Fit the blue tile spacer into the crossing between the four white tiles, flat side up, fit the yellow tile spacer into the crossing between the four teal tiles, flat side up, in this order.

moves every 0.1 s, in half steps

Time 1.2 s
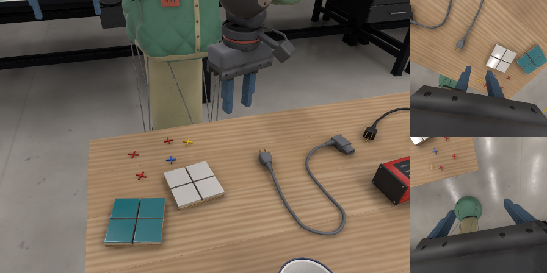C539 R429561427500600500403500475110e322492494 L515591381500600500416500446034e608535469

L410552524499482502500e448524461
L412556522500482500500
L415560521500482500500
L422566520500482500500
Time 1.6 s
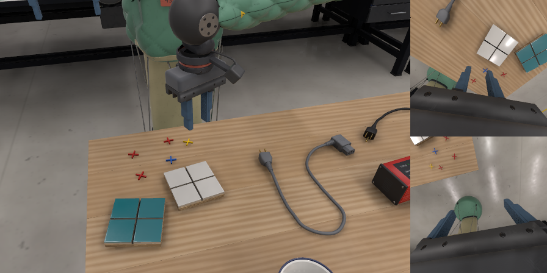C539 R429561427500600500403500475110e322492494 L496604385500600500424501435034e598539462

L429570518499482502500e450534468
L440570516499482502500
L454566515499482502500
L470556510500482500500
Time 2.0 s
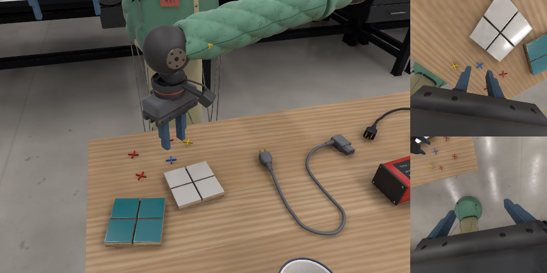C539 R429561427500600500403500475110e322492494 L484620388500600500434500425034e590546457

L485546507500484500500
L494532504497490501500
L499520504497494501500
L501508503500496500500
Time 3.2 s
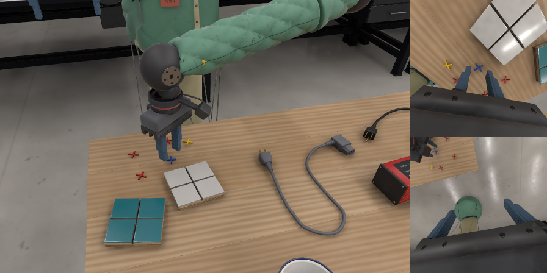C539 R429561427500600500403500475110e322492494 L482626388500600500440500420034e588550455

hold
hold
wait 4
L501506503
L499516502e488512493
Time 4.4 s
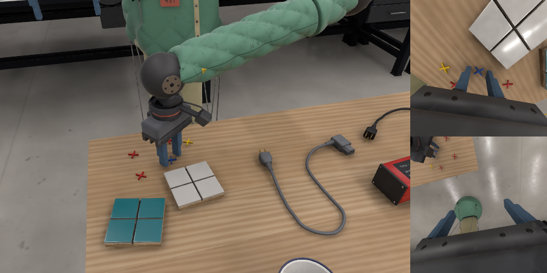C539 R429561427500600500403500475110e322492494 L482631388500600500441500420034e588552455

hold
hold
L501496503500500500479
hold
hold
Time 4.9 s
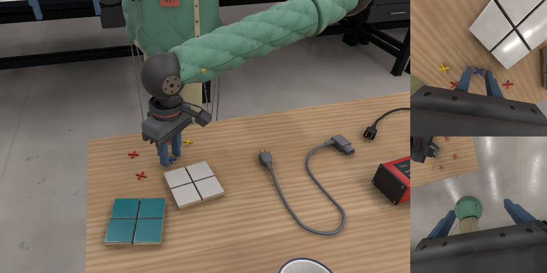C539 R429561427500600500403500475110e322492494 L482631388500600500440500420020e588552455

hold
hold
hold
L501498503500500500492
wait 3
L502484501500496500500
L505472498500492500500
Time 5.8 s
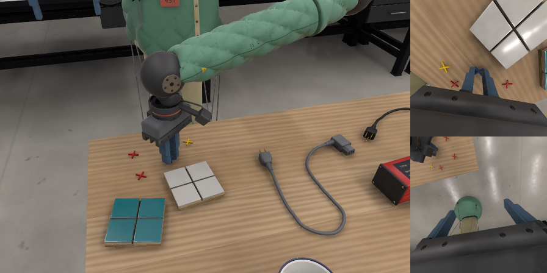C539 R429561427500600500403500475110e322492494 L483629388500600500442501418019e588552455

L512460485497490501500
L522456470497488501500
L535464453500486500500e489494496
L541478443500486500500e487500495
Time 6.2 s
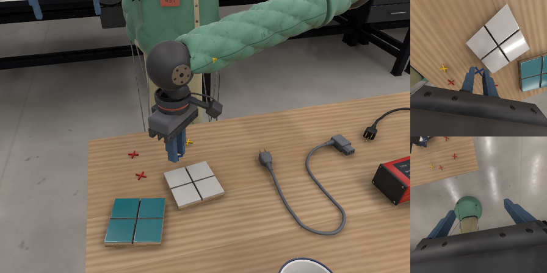C539 R429561427500600500403500475110e322492494 L488622380500600500450500413019e588548456

L541490443500486500500
L537502448500486500500
L527510461498488499500
L520514475498490499500
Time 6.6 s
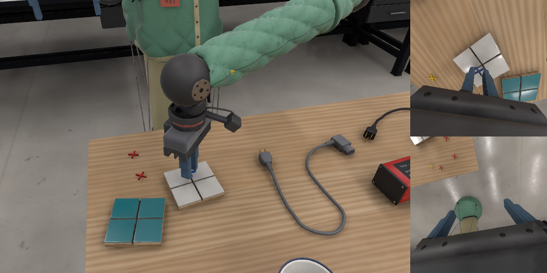C539 R429561427500600500403500475110e322492494 L495624369500600500459500409019e587550455

L512512485498492499500
L507510494
L502506501500498500500
L501502503
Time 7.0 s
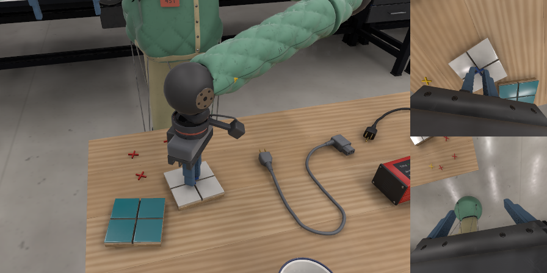C539 R429561427500600500403500475110e322492495 L496626368500600500462500408019e587552455

hold
hold
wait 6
L501500503
L502502501
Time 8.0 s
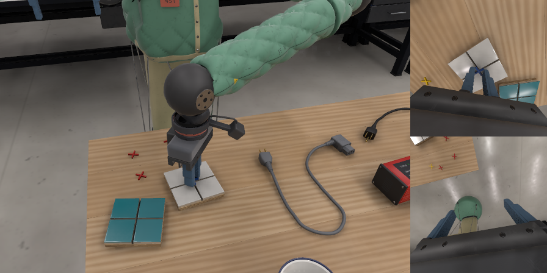C539 R429561427500600500403500475110e322492494 L496627368500600500462500408019e587552454

L502504501
L501504503
hold
hold
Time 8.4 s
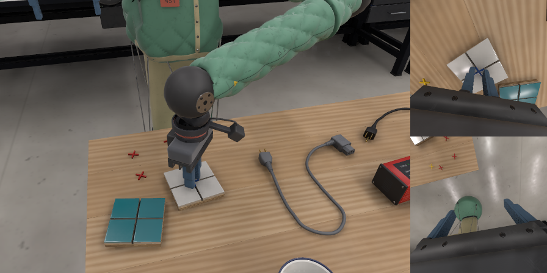C539 R429561427500600500403500475110e322492494 L496628367500600500462500408019e587553454

L501498503
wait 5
L501496503500500500510
L501496503500500500507
hold
hold
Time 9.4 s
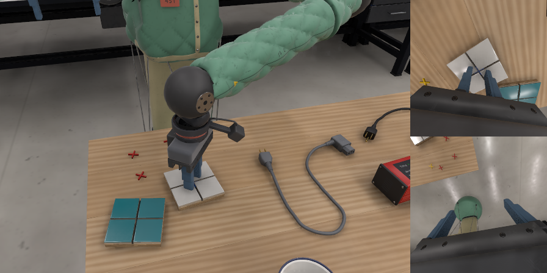C539 R429561427500600500403500475110e322492494 L496628367500600500462500408026e587553454

hold
hold
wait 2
L502486507500508500500
L500474517500516500508e494492498
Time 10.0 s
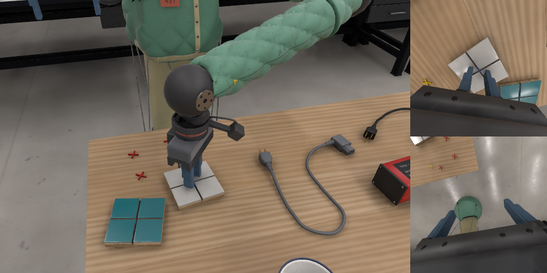C539 R429561427500600500403500475110e322492494 L496626368500600500458500409026e587553454

L497468535499522502500e509486505
L495470554499524502500
L495476571500526500500
L492484583500528500500
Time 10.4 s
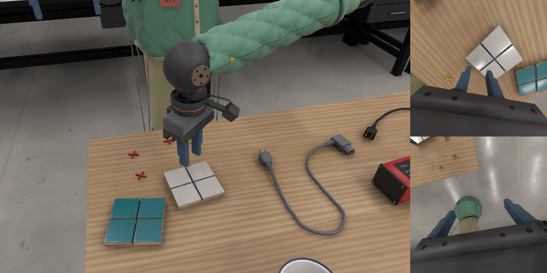C539 R429561427500600500403500475110e322492494 L494621381500600500442500419034e593548458

L491496591500528500500e525500512
L490504588500528500500e520500510
L493508576500528500500e518504509
L494510566502528501500
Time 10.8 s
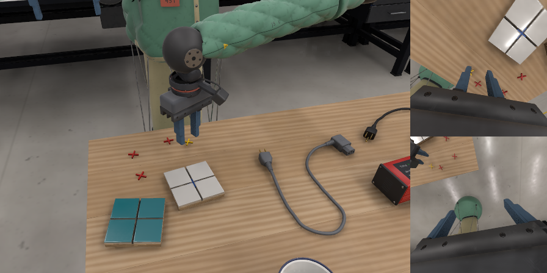C539 R429561427500600500403500475110e322493494 L492622398500600499425499433034e600547461

L497512548503524499500
L497514535500520500500
L498512523500514500500
L500508511502508501500
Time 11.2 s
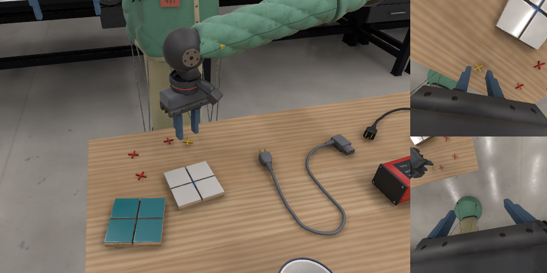C539 R429561427500600500403500475110e322493494 L492626405500600500417500444034e602548462

L500504504
hold
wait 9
L499498502
hold
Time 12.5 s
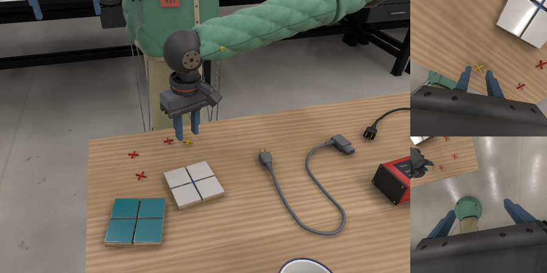C539 R429561427500600500403500475110e322493494 L491626405500600500417500444034e602549462

hold
hold
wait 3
L501506503
L501516503
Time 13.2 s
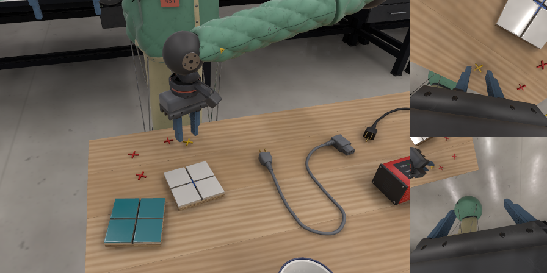C539 R429561427500600500403500475110e322493494 L491628405500600500417500444034e602550462

L501518503
L502514501
L501508503
L501504503
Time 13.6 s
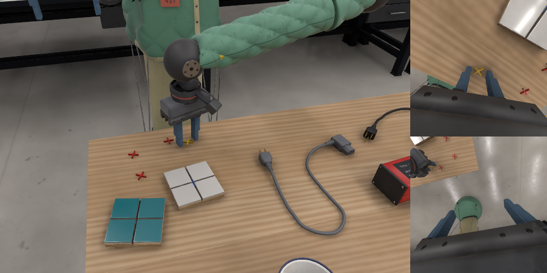C539 R429561427500600500403500475110e322493494 L491631405500600500417500444034e602552462

L501500503
hold
L501498503498500499479
hold
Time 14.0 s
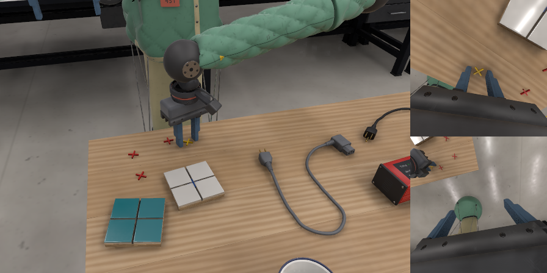C539 R429561427500600500403500475110e322493494 L491631405500600500417500444033e602552462

L501496503500500500500
hold
hold
hold
L501484498500498500492
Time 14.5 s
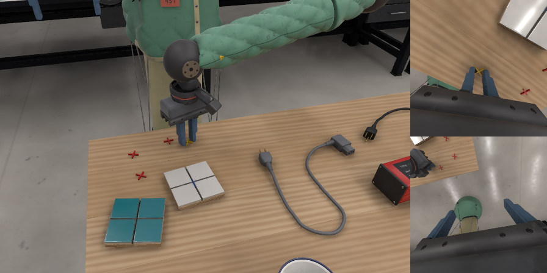C539 R429561427500600500403500475110e322493494 L492631405500600500417500444019e602552462

L497468490500496500500e487486495
L489458472500496500500
L482456452500494500500
L476462433500492500500
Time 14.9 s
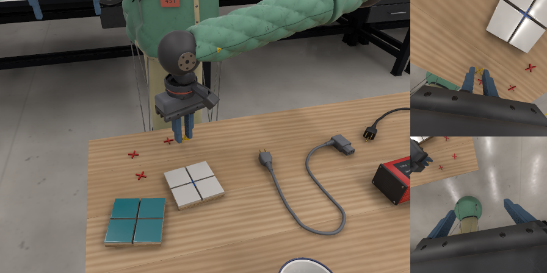C539 R429561427500600500403500475110e322493494 L489624398500600500419500441019e598548460

L471470418498492499500
L469480411498494499500e424508465
L468486409497494501500e419510465
L468490409497492501500e415518466
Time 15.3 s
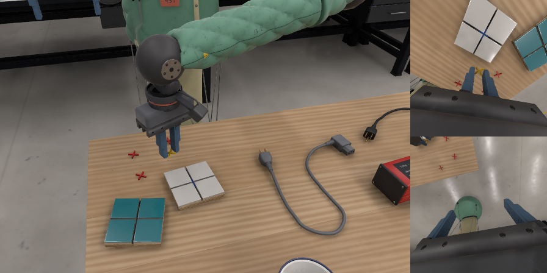C539 R429561427500600500403500475110e322492494 L482619379500600501422500437019e583548454

L468496409498492499500e408526467
L469502407498494499500e399528468
L468506409497494501500e395532471
L471510418497492501500
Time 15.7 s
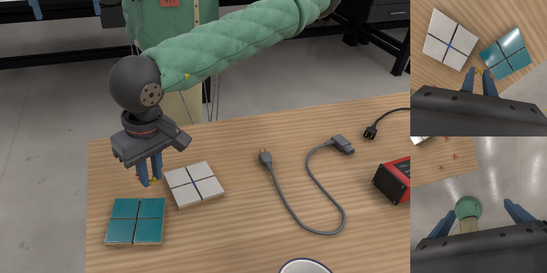C539 R429561427500600500403500475110e322492494 L475620358500600501426500433019e564552448

L477514431498492499500
L482516446498494499500
L487516461496494499500
L495516479
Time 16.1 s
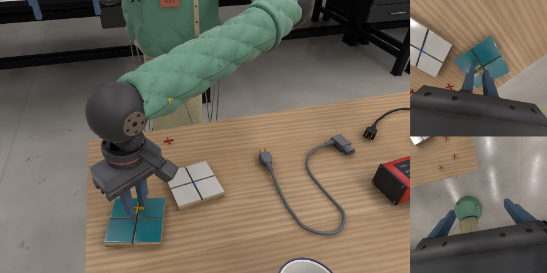C539 R429561427500600500403500475110e322492494 L470624346500600501429501429019e549557445

L497514490497498501500
L501508498
L502502501
hold
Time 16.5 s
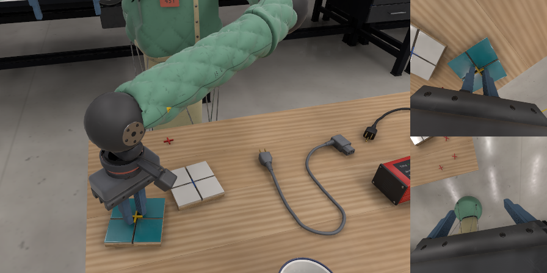C539 R429561427500600500403500475110e322492494 L469626344500600500430499429019e548560445

L501498503
hold
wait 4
L503496503
hold
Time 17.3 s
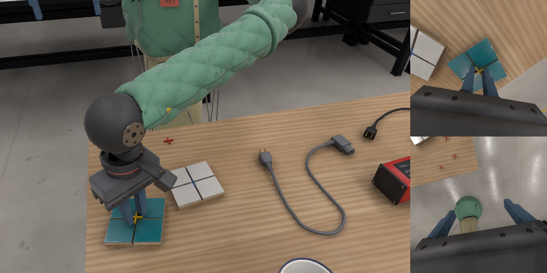C539 R429561427500600500403500475110e322492494 L470627344500600500430499429019e548560445

hold
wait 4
L502498505
L502500507
L500502504
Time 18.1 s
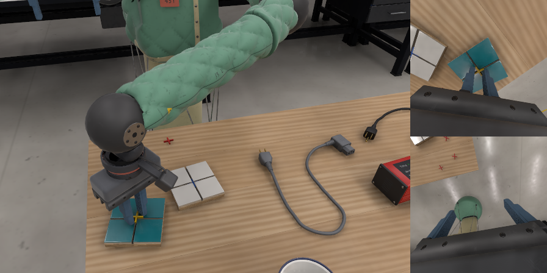C539 R429561427500600500403500475110e322492494 L470627344500600499430499429019e548560445

L501504503
hold
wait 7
L500496504500500500510
L500496504500500500507
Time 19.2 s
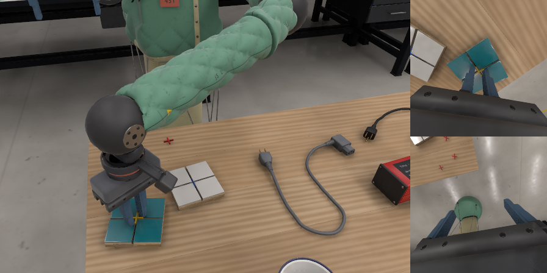C539 R429561427500600500403500475110e322492494 L470628344500600500430500429019e548560445

hold
hold
hold
hold
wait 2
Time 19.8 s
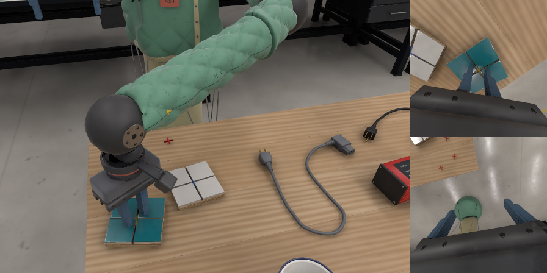C539 R429561427500600500403500475110e322492494 L469628344500600500430500429026e548560445

L502476505e474496495
L501454509500500500512
L497430518
L492420531500500500523
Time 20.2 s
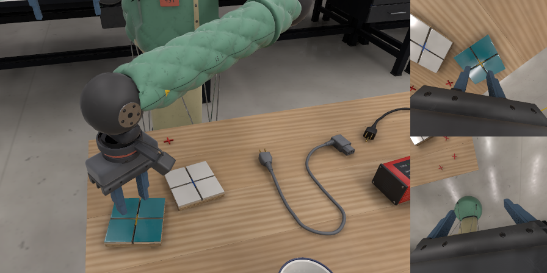C539 R429561427500600500403500475110e322492494 L469617347500600500430500429047e550555445

L491420540e502464505
L491436541500500500511e500468504
L494452534
L495468526
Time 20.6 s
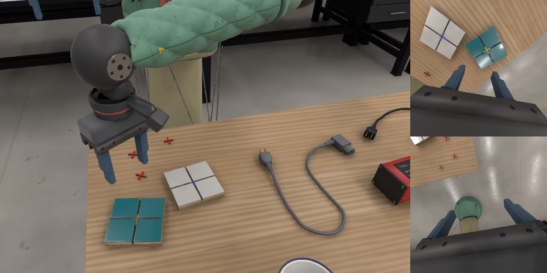C539 R429561427500600500403500475110e322492494 L467605354500600499430500429060e554546447

L499482515
hold
hold
L500498504
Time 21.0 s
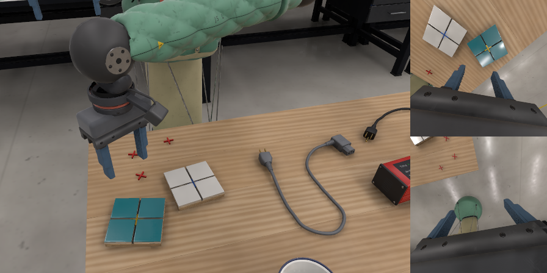C539 R429561427500600500403500475110e322492494 L467604355500600500430500429060e555545447

hold
hold
hold
hold
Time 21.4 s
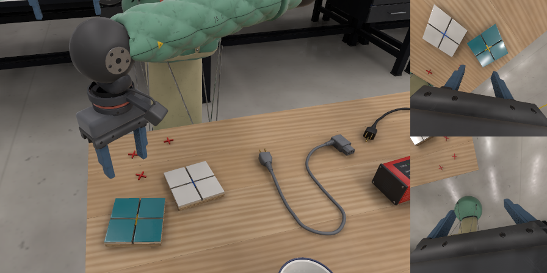C539 R429561427500600500403500475110e322492494 L467604355500600500430500429060e555545447

hold
hold
hold
hold
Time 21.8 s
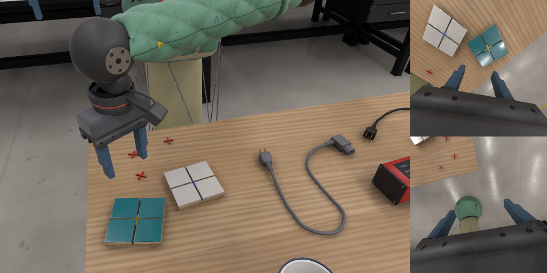C539 R429561427500600500403500475110e322492494 L467604355500600500430500429060e555545447

done
